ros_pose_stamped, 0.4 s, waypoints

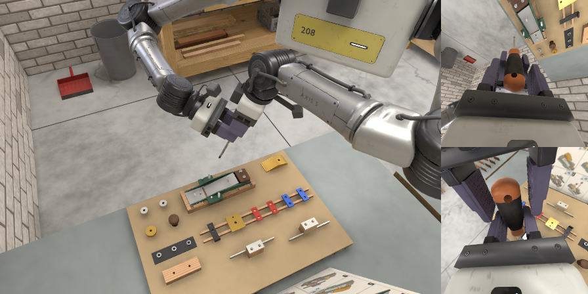R 327 -128 242, -16 91 -38, 98 18 1, 32. L 325 -116 276, 7 -31 -95, 98 18 1, 52. Base. Camera 807 115 808, -56 -33 -76, -52 86 0
right_pose: {position: {x: 0.3269, y: -0.1284, z: 0.2421}, orientation: {x: -0.530, y: -0.640, z: -0.358, w: 0.425}}
right_gripper: {position: 0.0324}
left_pose: {position: {x: 0.3248, y: -0.1157, z: 0.2760}, orientation: {x: 0.631, y: 0.758, z: -0.101, w: 0.128}}
left_gripper: {position: 0.0521}
base: {forward: 0.0000, left: 0.0000, turn_left: 0.000}

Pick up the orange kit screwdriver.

right_pose: {position: {x: 0.3271, y: -0.1284, z: 0.2424}, orientation: {x: -0.530, y: -0.640, z: -0.358, w: 0.425}}
right_gripper: {position: 0.0209}
left_pose: {position: {x: 0.3247, y: -0.1158, z: 0.2764}, orientation: {x: 0.631, y: 0.758, z: -0.101, w: 0.128}}
left_gripper: {position: 0.0069}
base: {forward: 0.0000, left: 0.0001, turn_left: 0.000}
